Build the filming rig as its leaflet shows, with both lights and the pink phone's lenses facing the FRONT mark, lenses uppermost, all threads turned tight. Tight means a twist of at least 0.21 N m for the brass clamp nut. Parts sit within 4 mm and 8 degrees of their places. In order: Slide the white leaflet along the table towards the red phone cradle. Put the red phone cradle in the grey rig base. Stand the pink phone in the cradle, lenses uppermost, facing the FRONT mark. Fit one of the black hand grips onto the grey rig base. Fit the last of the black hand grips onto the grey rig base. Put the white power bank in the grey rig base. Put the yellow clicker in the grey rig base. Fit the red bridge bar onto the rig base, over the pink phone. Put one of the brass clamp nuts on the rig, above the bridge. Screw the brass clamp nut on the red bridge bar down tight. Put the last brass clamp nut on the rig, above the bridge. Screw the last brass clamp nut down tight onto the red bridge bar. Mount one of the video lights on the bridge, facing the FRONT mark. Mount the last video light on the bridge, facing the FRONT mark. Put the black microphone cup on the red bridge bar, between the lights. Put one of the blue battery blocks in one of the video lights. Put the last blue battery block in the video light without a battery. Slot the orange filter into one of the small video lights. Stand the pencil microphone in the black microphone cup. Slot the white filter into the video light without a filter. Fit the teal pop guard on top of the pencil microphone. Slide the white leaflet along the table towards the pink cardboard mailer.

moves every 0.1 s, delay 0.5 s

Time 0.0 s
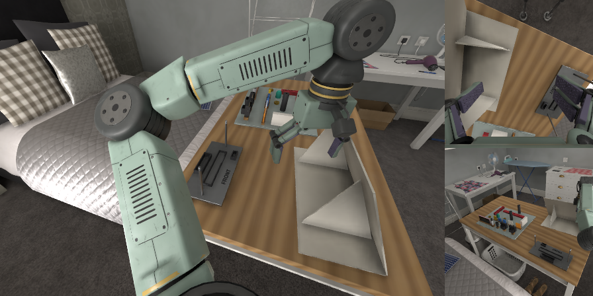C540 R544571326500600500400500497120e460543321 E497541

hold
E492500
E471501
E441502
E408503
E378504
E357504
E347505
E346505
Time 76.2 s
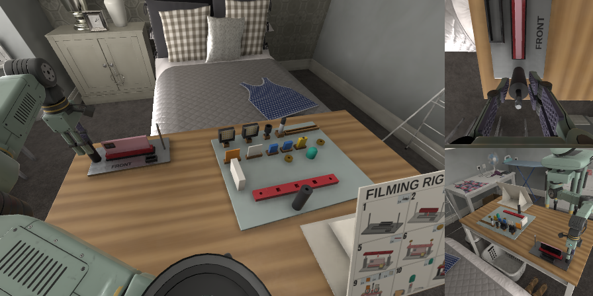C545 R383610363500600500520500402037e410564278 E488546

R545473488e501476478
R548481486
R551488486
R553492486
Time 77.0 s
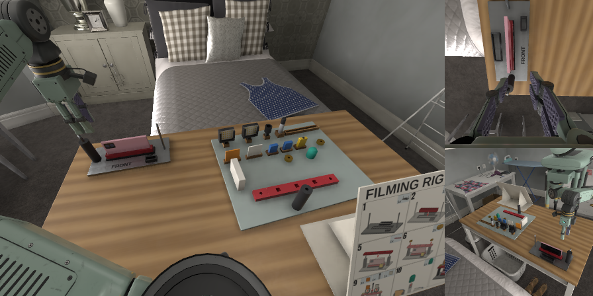C545 R402581358499600501520501402041e412547272 E488546

R554501486
R554503486
R554504486
R555504486e506490505
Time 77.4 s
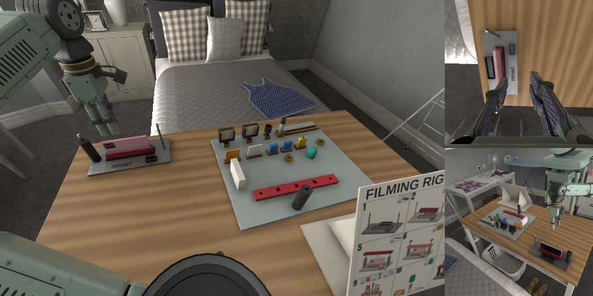C545 R425578352499600501520501402041e412544266 E488546

R554505486e507489508
R555506485e505498516
R554506486e504505524
R554507486e506503526
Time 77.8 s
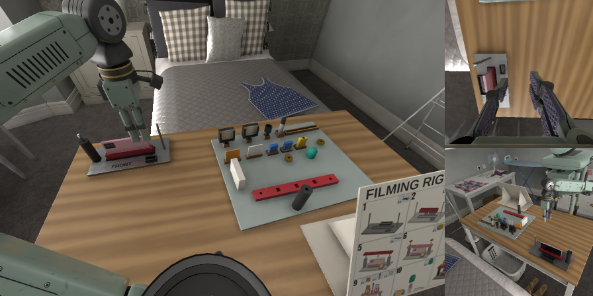C545 R447579345499600501520501402041e413541265 E488546

R553506486e508506532
R554506486e512503534
R554507487e516503538
R554507486e520502540
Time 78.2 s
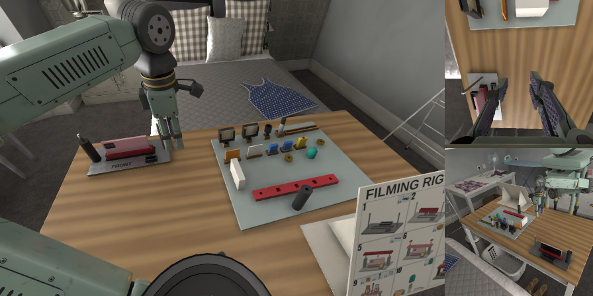C545 R470581339499600501520501402041e416537269 E488546

R553507486e523506543
R552508486e528505543
R553509487e532506544
R553509486e537505543
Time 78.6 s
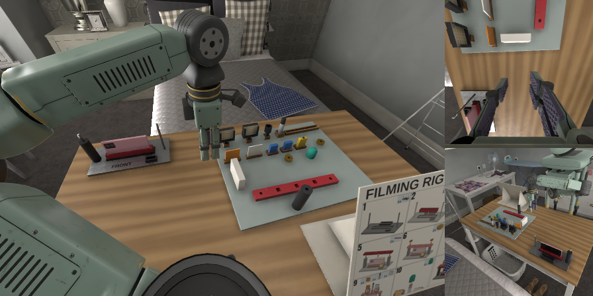C545 R492583333499600501520501402041e420538282 E488546

R550509487e538502537
R547510488e540507536
R543511489e539508531
R542512489e539503525
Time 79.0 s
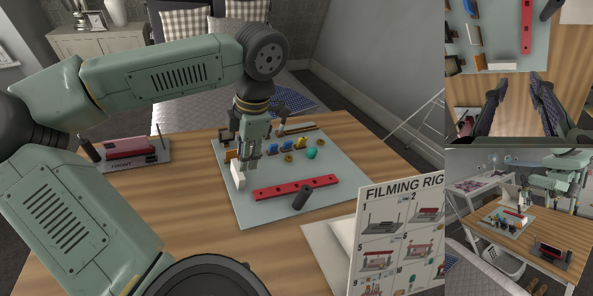C545 R512586327499600500520501402041e430539299 E488546

R539516490e538511525
R534519491e534517523
R521515495
R507506498
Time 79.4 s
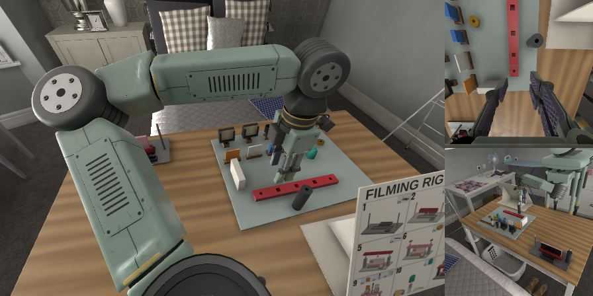C545 R536590320499600500520501402041e447541316 E488546

hold
hold
hold
hold
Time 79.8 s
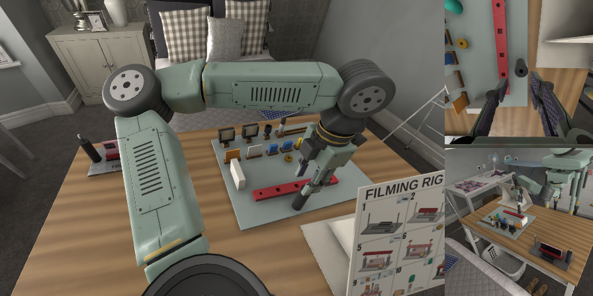C545 R552597316499600500520500402041e463545326 E488546

R501507501500501500500
R501515501
R501520501
R501521500
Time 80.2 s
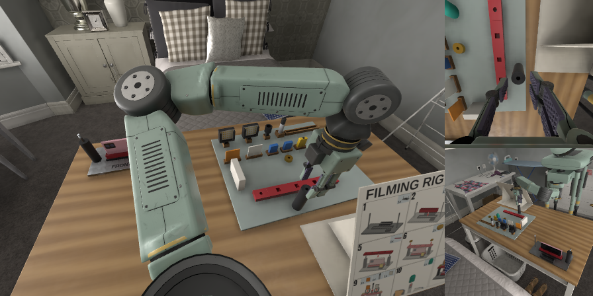C545 R554598315500600500520500402041e465546327 E488546

R500519500
R500515500
R500508500
hold
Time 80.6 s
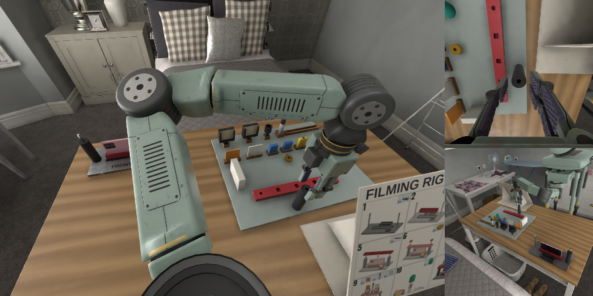C545 R554602315500600500520500402041e465547328 E488546

hold
R499500500500500500477
hold
R500500500
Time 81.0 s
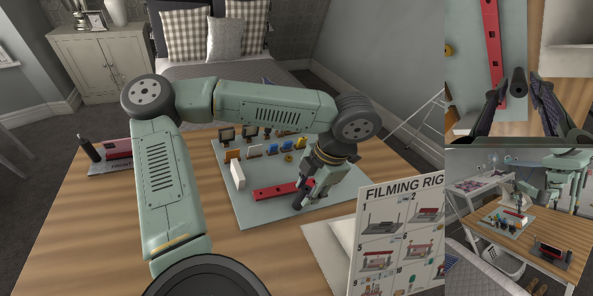C545 R555610315500600500520500402041e465550329 E488546

hold
hold
hold
hold
hold
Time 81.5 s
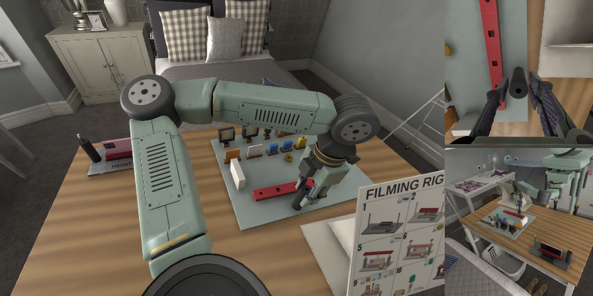C545 R554610315500600500520500402039e465551329 E488546

hold
hold
R497488502
R492476505
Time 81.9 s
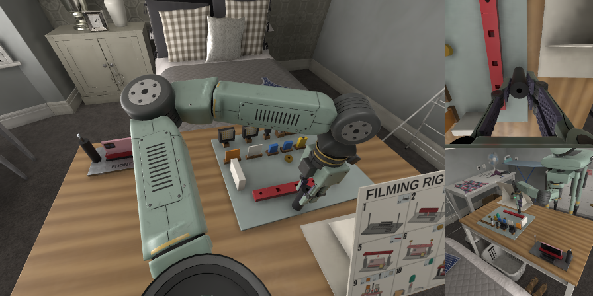C545 R554610315500600500520500402028e465551329 E488546

R480468511
R468469516
R460472521
R457476523
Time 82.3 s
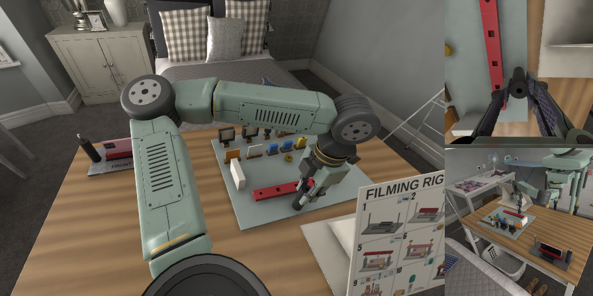C545 R554610315500600500519500402028e465551329 E488546

R455480523
R454482524
R454483524e469496473
R455484524e473492472
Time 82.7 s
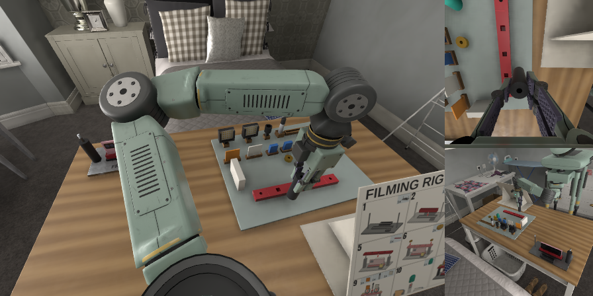C545 R547598320500600500519500402027e457548324 E488546

R455485524e476495474
R454486524e479490472
R453486525e481491473
R452486525500499501500e485497479
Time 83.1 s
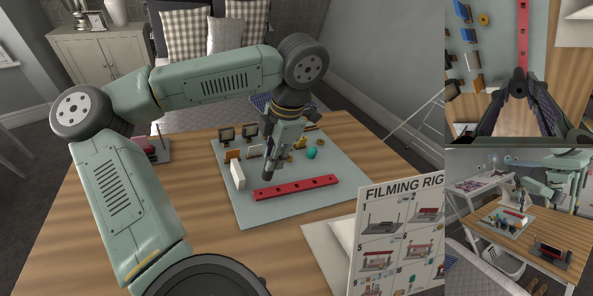C545 R528589330501600500520500402027e441550316 E488546

R454488524e488501484
R454488525500500500500e491491481
R453488525e493489482
R452488525
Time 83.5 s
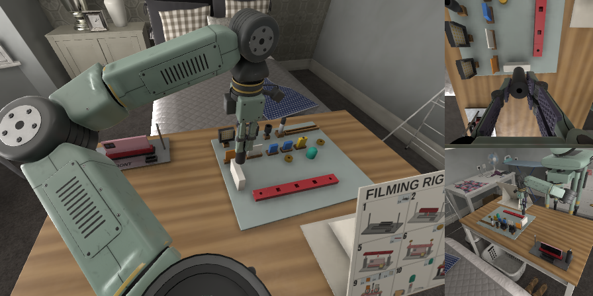C545 R509583340501600500519500402027e430547304 E488546

R453490525
R453491525500499501500
R453492525
R455494524500500501500e503490497
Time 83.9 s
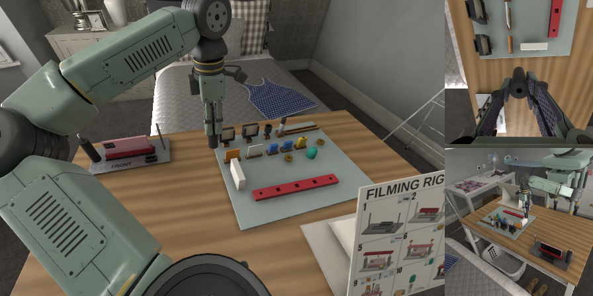C545 R489577351501600499520499402027e424545295 E488546

R457497524e505488498
R460500522
R464509520
R471516516
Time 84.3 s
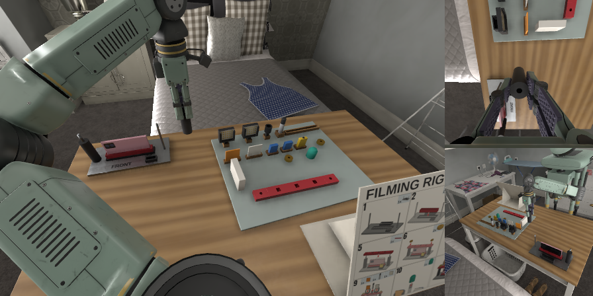C545 R469572362501600499520499402027e422544292 E488546

R483513510
hold
hold
R501500500
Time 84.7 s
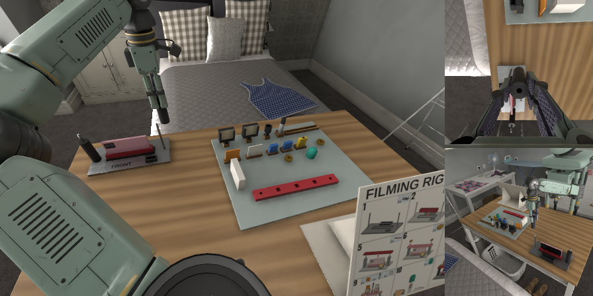C545 R451571372501600499520498402027e424542293 E488546

hold
hold
hold
R501500501
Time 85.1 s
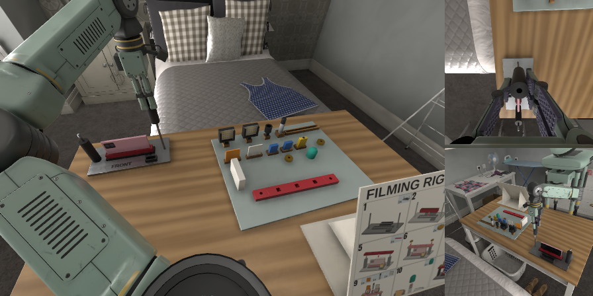C545 R443575376500600499520499402028e423544294 E488546

hold
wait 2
R500506500
R499511501
R499514501
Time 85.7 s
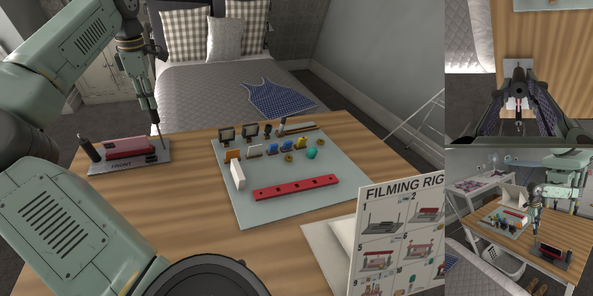C545 R443575376500600499520499402028e423545294 E488546

R499512500
R500509499
R500506500
R500504500
hold
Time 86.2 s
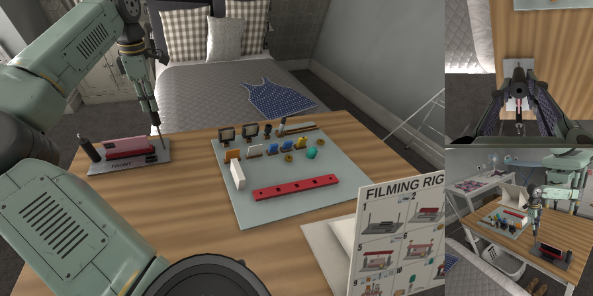C545 R443578377500600499520499402028e423546294 E488546

hold
hold
hold
R500508500
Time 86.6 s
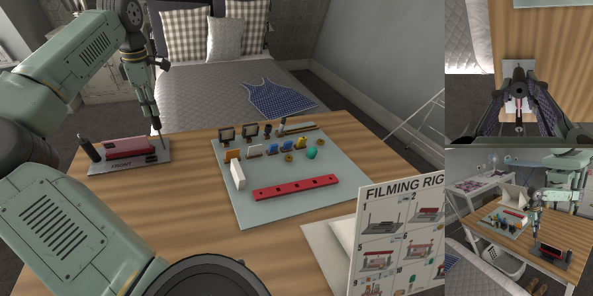C545 R443582377500600499520499402028e422548294 E488546

R500517500
R500525500
R500528500
R500533500
R500536500
R500534499500500499500
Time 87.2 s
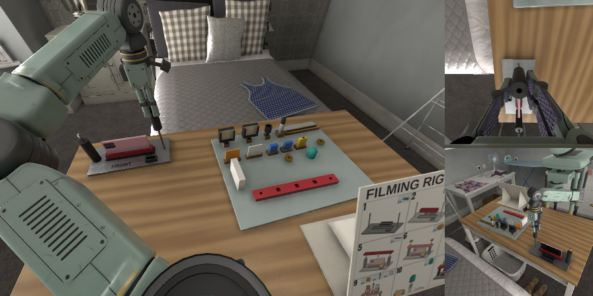C545 R443583377500600499520499402028e421548293 E488546

R500528500
R500520500
R500512500500500500510
R500505500500500500509
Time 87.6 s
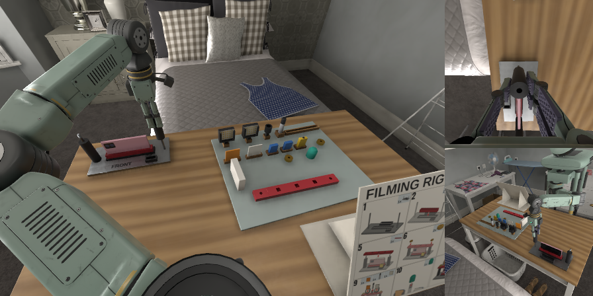C545 R443595377500600499520499402028e419554293 E488546

hold
hold
hold
hold
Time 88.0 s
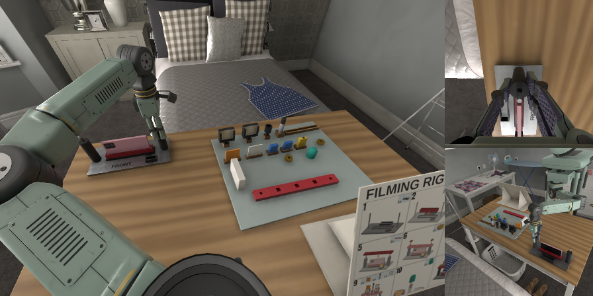C545 R443608377501600499520499402028e417560292 E488546

hold
R500486500
R500471500
R503457498
R509452495500500500497
R521458490500502500500
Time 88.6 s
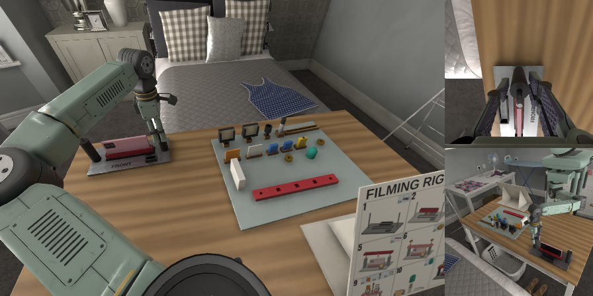C545 R443609377501600499520499402037e416561292 E488546

R530471485500504500500
R530485485500510500500
R526494487500516500500
R524500488500519500500
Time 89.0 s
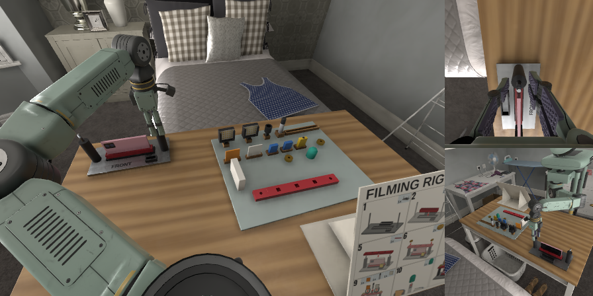C545 R443599376501600499520499402037e418556292 E488546

R523503488499519500500
R523504488499519500500e500501501
R523505489500519499500e501492497
R522506489500519499500e501493497
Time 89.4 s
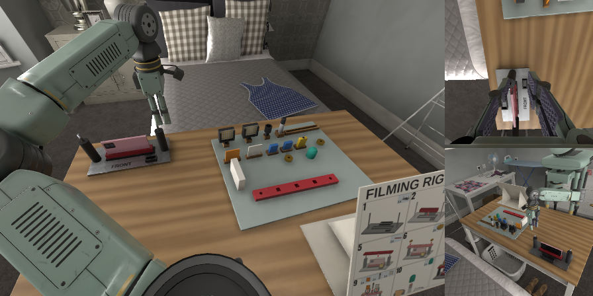C545 R453585371500600500514500401034e420549291 E488546

R521506489500518500500
R522507489500519500500
R522507489500519499500
R522508489500519499500
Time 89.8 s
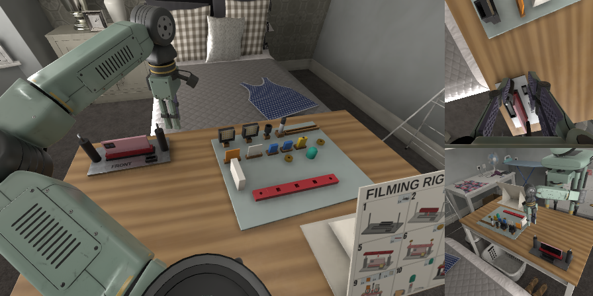C545 R463586366500600500486499401034e420549291 E488546

R522509489500519500500
R522509489500519500500
R522508489500519500500
R522508489500519500500
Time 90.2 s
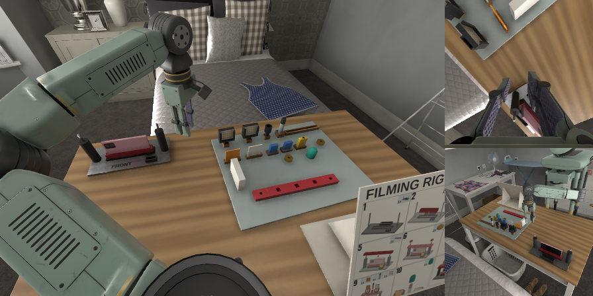C545 R473589361499600500459500409034e420548291 E488546

R522509489499519499500
R521509489499518499500
R522509489500519500500
R521509489500519500500e505492504
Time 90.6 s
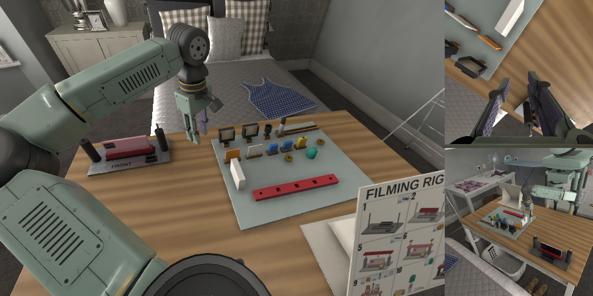C545 R482592356500600500435500424034e420552293 E488546

R522510489500519500500e506488503
R522510489500517499500e506496506
R524512488500514499500
R527517486500508500500
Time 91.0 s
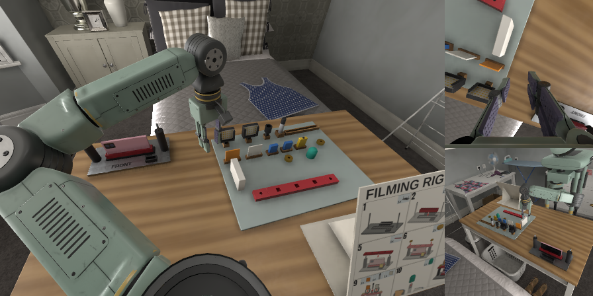C545 R491596351500600500416500445034e421555297 E488546

R529520486500503500500
R519515490
R507505496
hold
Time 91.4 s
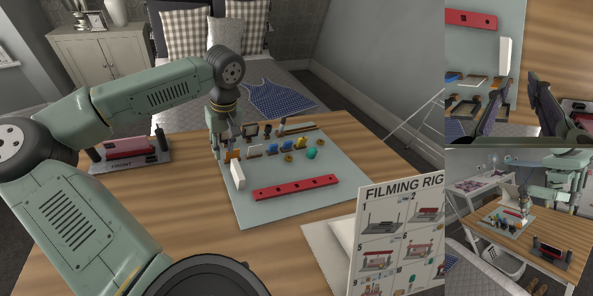C545 R500600346500600500405500470034e424552300 E488546

hold
hold
hold
R500507500
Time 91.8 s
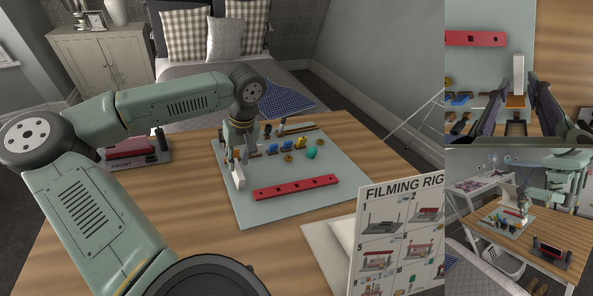C545 R511607341500600500403500477034e428554305 E488546

R500513499500501500500
R500517499
R500518500
R500516500
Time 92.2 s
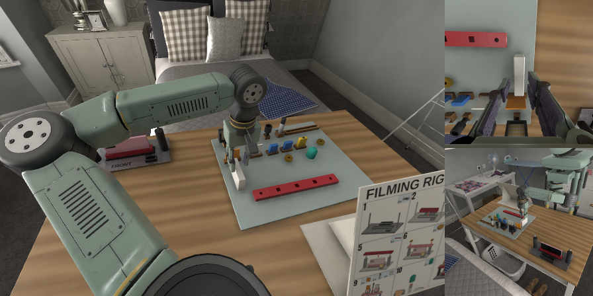C545 R511607341500600500403500477034e428554305 E488546

R500513500
R500507500
hold
R500500500
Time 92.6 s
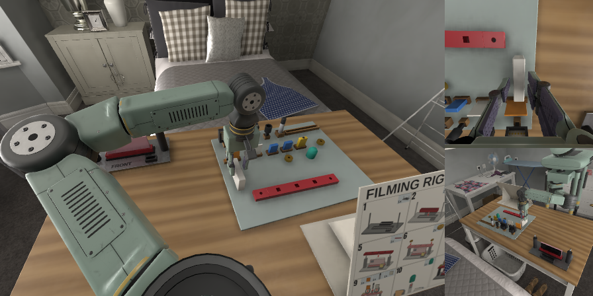C545 R511612340500600500402500478034e428556305 E488546

R500500500500500500477
hold
hold
hold
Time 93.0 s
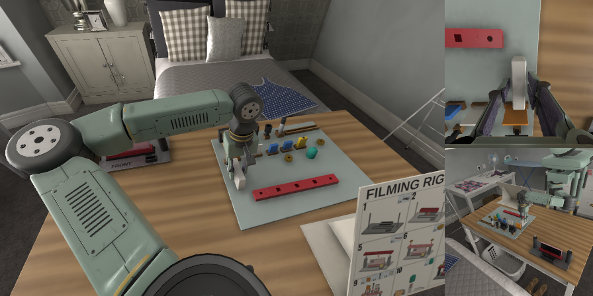C545 R511617340500600500402500478034e427559306 E488546

hold
hold
hold
hold
hold
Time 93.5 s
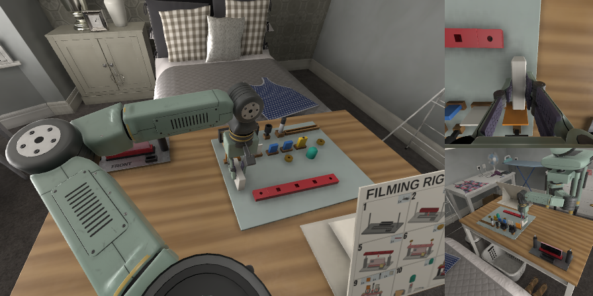C545 R511617340500600500402500478022e427559306 E488546

hold
R496488501
R489477503500499500500
R477472506500497500500
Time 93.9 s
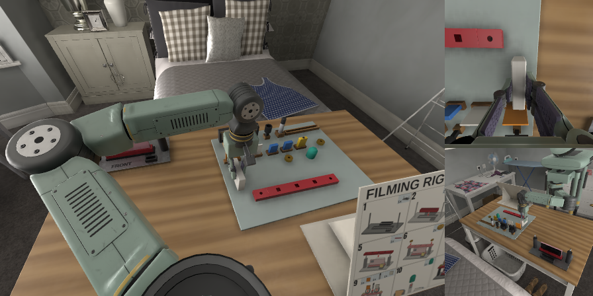C545 R511617340500600500403500478022e427559306 E488546

R466472510500494500500
R463477511499489500500
R463480511500484500500
R464484510500481501500
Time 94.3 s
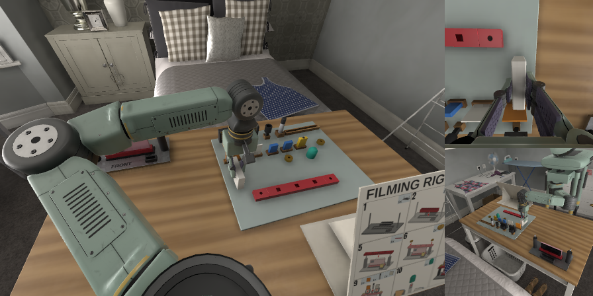C545 R510614341500600500403501478021e427558305 E488546

R464485510500481501500
R462486511500481500500
R463486511500482500500
R463486511500481500500
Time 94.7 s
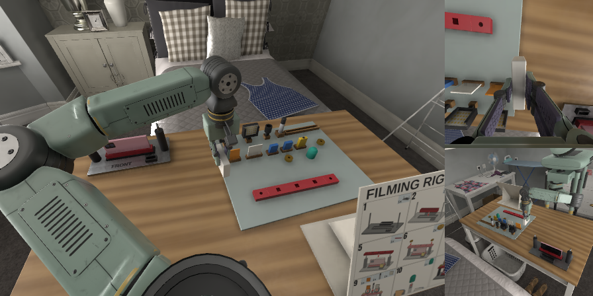C545 R496603345501600500406501466021e421555297 E488546

R462486511500481501500
R462487511500481501500
R463487511500481500500
R462487511501481500500
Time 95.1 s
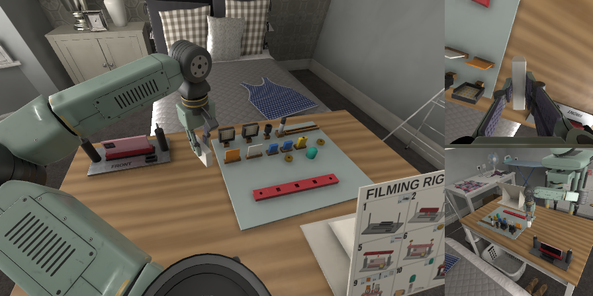C545 R481597350501600500419501441021e417552288 E488546

R463487510501482501500
R463486510500482501500
R463486511500481501500
R463487512500481500500
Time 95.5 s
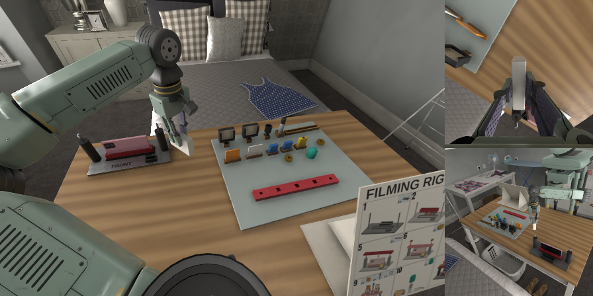C545 R465591355501600500438500421021e415549282 E488546

R464487511500482500500
R464488512500482501500
R463490513501481501500
R463495514501482501500
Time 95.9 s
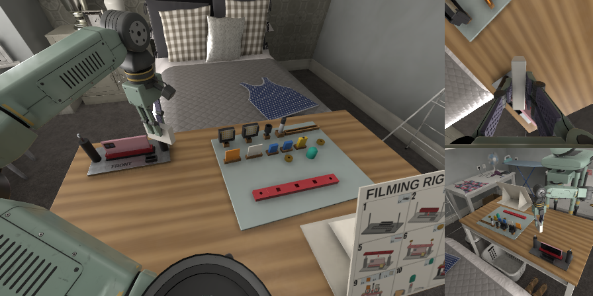C545 R449586359501600500462500407021e414547279 E488546

R462500516500482501500
R466508518500482501500
R471515520501484501500
R476525521501490501500
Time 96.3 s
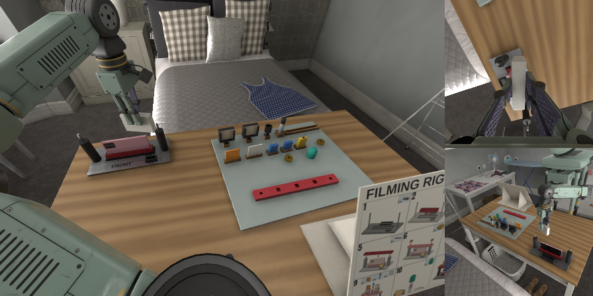C545 R433581365501600500489500401021e416544279 E488546

R482532520
R488539517
R493541513
R496544508
